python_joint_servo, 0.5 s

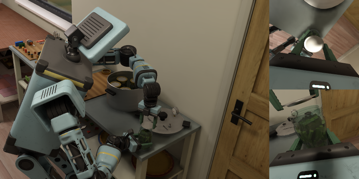R joints 50 37 -76 117 -42 -53 -95, 473 -60 43, 91 37 -20, 38 -93 -1, 75. L joints 120 3 -102 83 98 -79 132, 475 -51 143, 0 0 -100, 80 -60 0, 64. Torso joints 437. Base. Camera 171 -1315 1082, 15 86 -49, 99 -13 7
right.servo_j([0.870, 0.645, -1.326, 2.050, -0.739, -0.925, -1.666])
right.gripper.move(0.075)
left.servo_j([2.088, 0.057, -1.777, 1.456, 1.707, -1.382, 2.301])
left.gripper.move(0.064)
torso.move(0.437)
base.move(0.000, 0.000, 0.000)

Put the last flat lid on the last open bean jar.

right.servo_j([0.870, 0.646, -1.325, 2.052, -0.739, -0.925, -1.666])
right.gripper.move(0.070)
left.servo_j([2.064, 0.029, -1.787, 1.453, 1.685, -1.363, 2.328])
left.gripper.move(0.059)
